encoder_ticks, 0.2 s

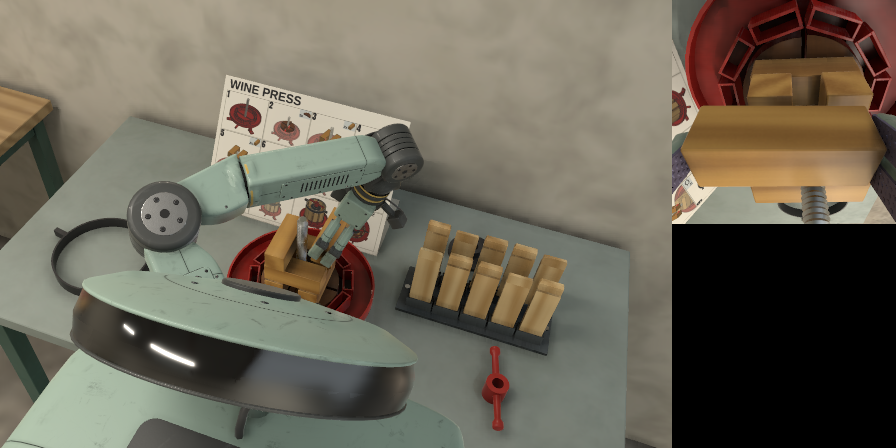R joints -59 118 82 108 76 104 45, 679 89 210, 2 38 -93, -100 5 0, 109. Torso joints 618. Base. Camera -92 -124 1068, 67 18 -72, 32 -95 6
1374,3396,2985,3271,2916,3231,2559,109,618,0,0,2048

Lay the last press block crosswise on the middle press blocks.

1336,3400,2970,3297,2897,3239,2540,100,618,0,0,2048
